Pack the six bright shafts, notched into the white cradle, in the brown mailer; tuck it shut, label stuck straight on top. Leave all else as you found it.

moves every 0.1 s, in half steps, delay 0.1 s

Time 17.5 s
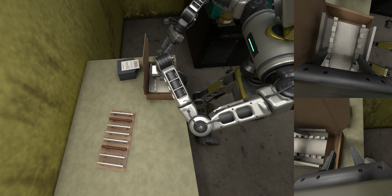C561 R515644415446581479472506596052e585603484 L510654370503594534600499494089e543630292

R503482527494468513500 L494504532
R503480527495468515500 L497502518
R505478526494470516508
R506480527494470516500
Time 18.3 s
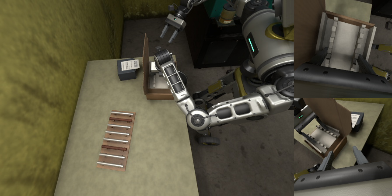C561 R517636426446565447431502573060e609601491 L510655376502594535600500494089e541629298

R503490512498486508500
hold
R501500502500498500500
hold
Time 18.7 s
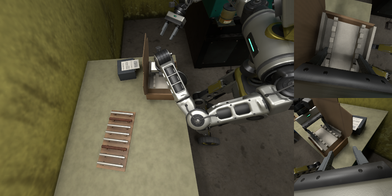C561 R517634428448562441425500566060e612601492 L510655376502594535600500494089e541629298

hold
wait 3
L496518498
L493538497
L494552499
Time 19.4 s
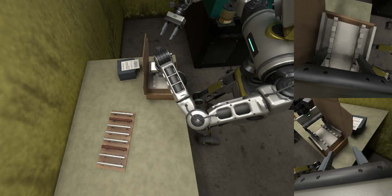C561 R517634429448562441425500566060e611601492 L509656376502594534600500494089e542630298

L497556499
L500554500
L500548500
L500534500e513520501
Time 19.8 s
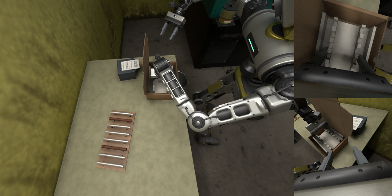C561 R517634428448562441425500566060e611601492 L508668376502594534600499494089e544634297

L500522500
L500510500
L500504500500500500512
hold
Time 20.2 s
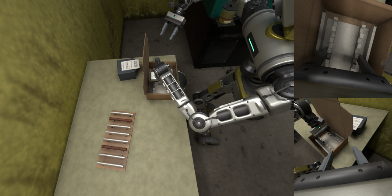C561 R517634428448562441425500566060e611601492 L508674376502594535600500494089e546637297

hold
hold
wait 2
Le496492493
Le487476487
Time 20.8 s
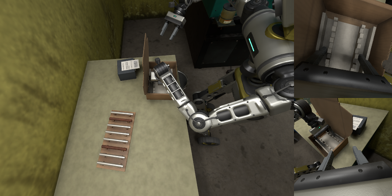C561 R517634428448562441425500566060e611601492 L508674376502594535600499494101e546637297

Le485466484
Le483462485
Le486466485
hold
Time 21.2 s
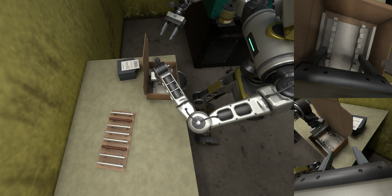C561 R517634428448562441425500566060e611600492 L508674376502594534600500494101e543631294

hold
hold
L502480499
L502456499
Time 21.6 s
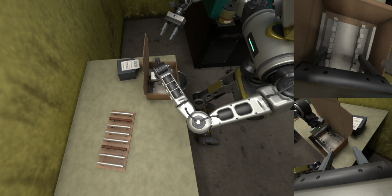C561 R517634428448562441425500566060e611601492 L509673376502594535600499494101e542629293

L498430497500498500500
L495416489500496500488
L491432463501484502500
L483456437504472502485
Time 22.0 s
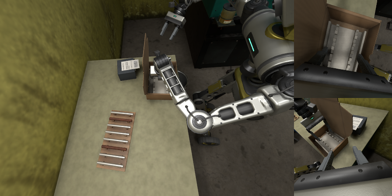C561 R517634429448562441425500566060e611601492 L508658374501594535600500497089e540623292

L481478422505468504500
L480488420505466504488
R500500500 L480494420504466502500
L480494420504466502489
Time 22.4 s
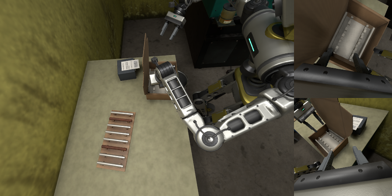C561 R517634428448562441425500566060e611601492 L504653357489592537597502523066e544621278

L480494420505466504500
L480494420505466504489
L478494421502466503500
L475494424502466503491
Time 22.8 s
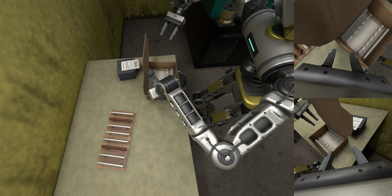C561 R517634428448562441425500566060e611601492 L499652339477591536588504547044e552620264

L471496433505466504500
L465502442505466504492
L454504454504466502500
L447508465504466502500
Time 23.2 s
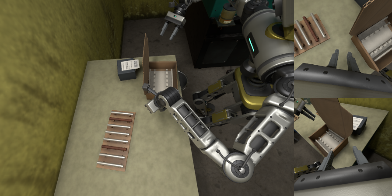C561 R517634428448562441425500566060e611601492 L492651325466589531573504569027e558619256

L440512477503466505500
L434514485503466505500
L427516497503466505500
L421518506505466504500
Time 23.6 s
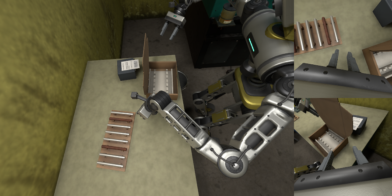C561 R517634428448562441425500566060e611601492 L478654320457587523552503585027e556620259

L420520509505466504500
L420520509503466505500
L423520509503466505500
L429516508502468503500
